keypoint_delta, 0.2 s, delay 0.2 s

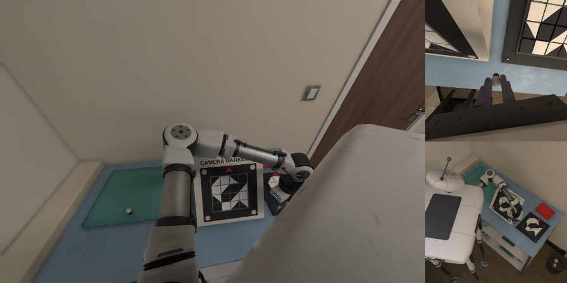R 261 543 298, -1 100 -1, 89 1 46, 20. Base. Head -40 37. Camera 664, 0 60 80, 100 0 0

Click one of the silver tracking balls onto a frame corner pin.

R529550530521500510482499497
